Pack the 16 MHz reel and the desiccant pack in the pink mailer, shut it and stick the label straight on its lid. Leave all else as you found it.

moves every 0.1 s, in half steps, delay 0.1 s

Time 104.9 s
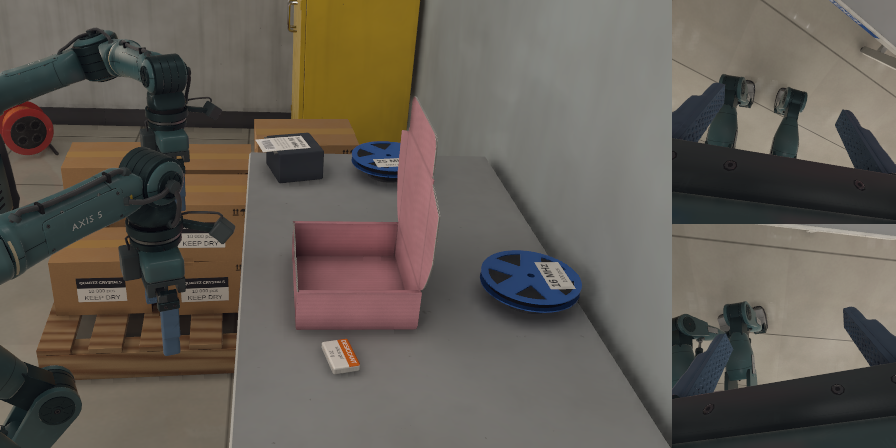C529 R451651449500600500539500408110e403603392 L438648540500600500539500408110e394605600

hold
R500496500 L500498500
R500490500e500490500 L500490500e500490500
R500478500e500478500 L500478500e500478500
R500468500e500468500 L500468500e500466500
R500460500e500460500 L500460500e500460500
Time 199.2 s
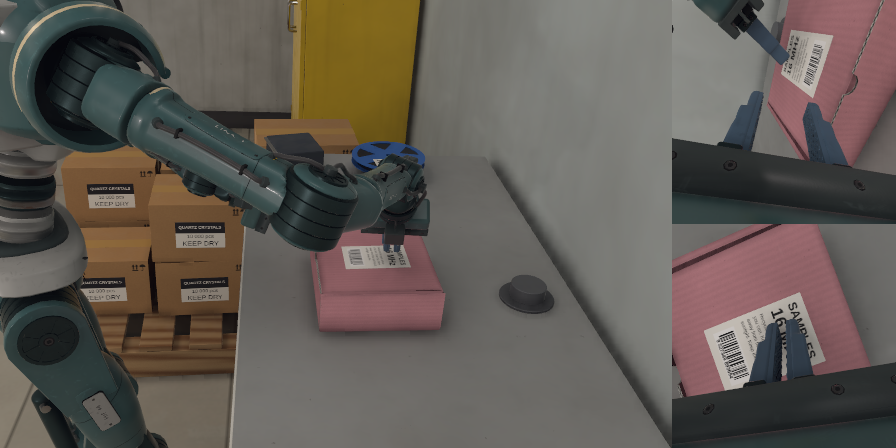C529 R534663530506585553600498492011e500597435 L503653537594535499465594497045e406635597

R458514497 L467456566
R478520499502500501500 L472462553
R491520500 L480474535
L493488517
L499498506
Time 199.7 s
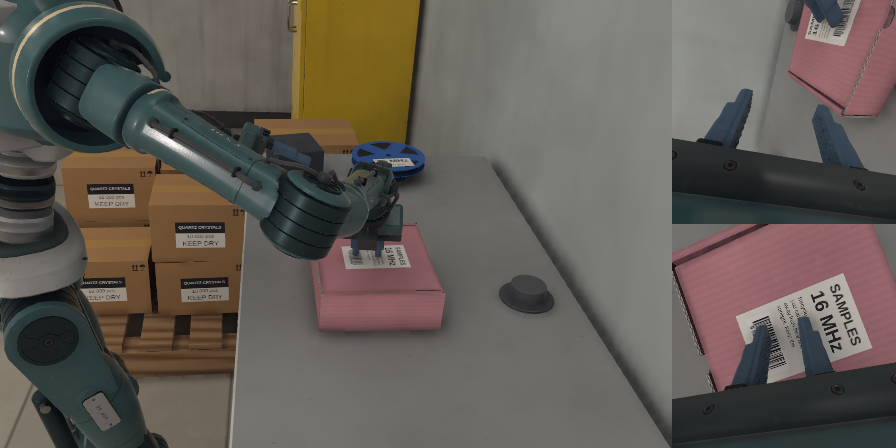C529 R525666529506584553600498492028e498598432 L495643552594535498465594497060e398629612

hold
R499490497500500500532
R499458493
R500432474500502500500
R496432439499502502500
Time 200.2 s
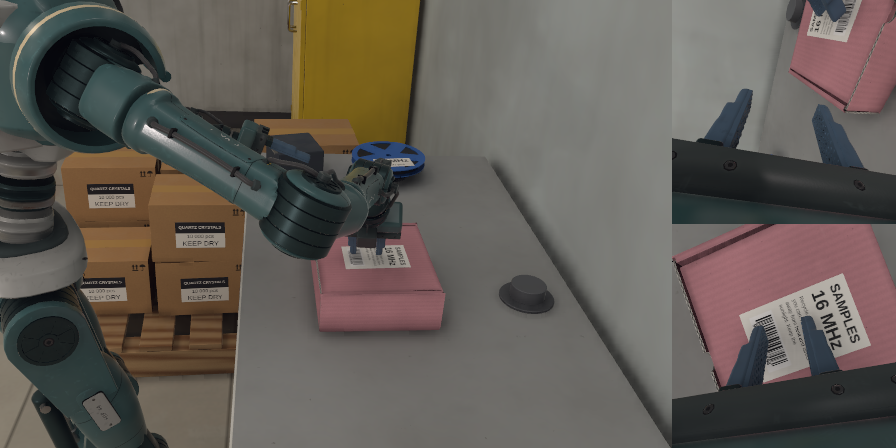C529 R524662529506584554600498492039e498596431 L494642553594534499465594497060e397628613

R494442414
R493446405499502502500
R491452409
R492460422501502503500
R495474446
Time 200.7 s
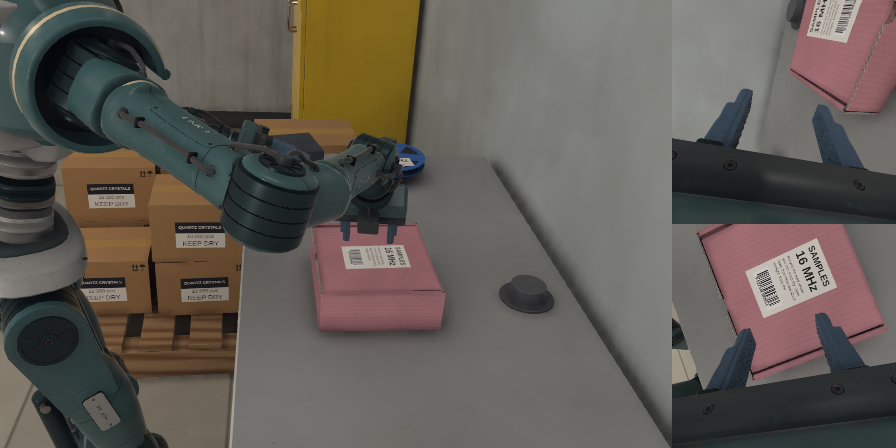C529 R523646507506585553600499490060e488584412 L494642553594534499466594497060e397628612

R498488475499500502500
R501498494
R502500501
hold
hold
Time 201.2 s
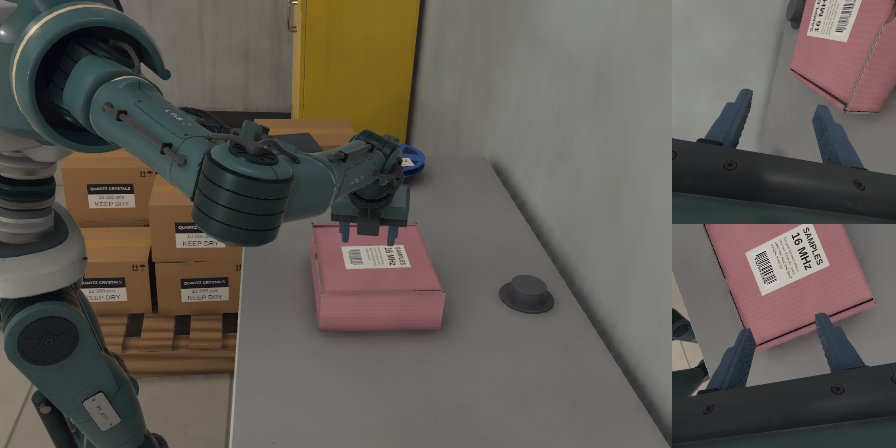C529 R522642500505585553599500490060e484580407 L494642553594534499466594497060e397628612

hold
hold
hold
hold
hold
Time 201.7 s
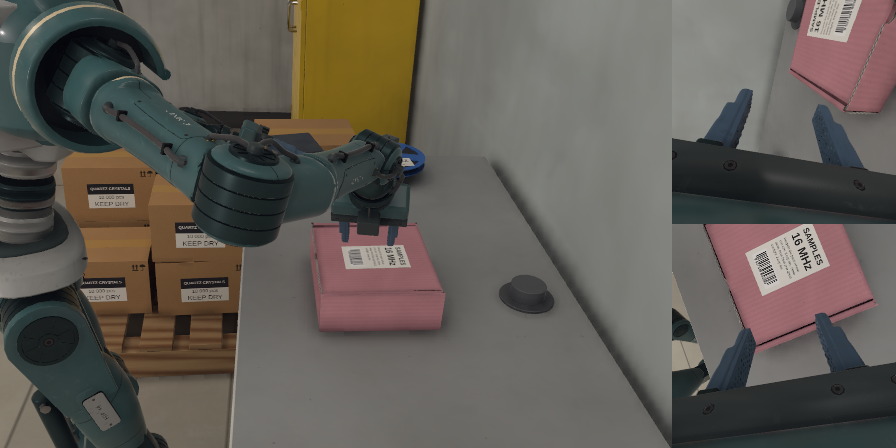C529 R522642500505585553599500490060e484580407 L494642553594534499466594497060e397628612

hold
hold
hold
hold
hold
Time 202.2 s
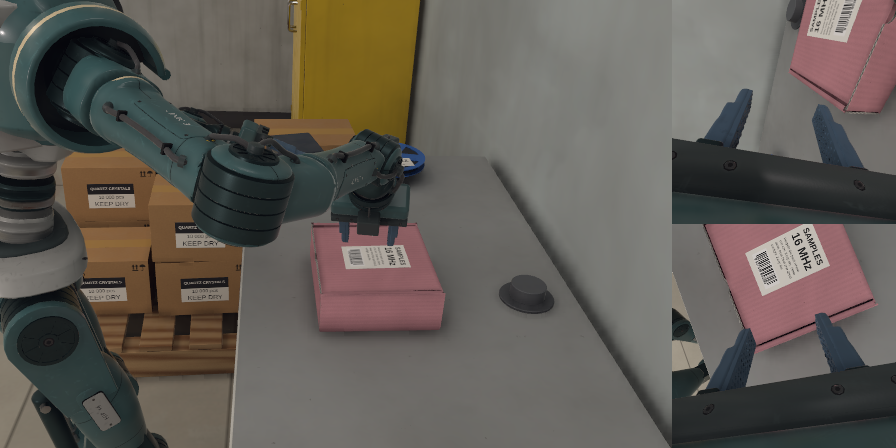C529 R522642500505585553599500490060e484580407 L494642553594534499466594497060e397628612

done
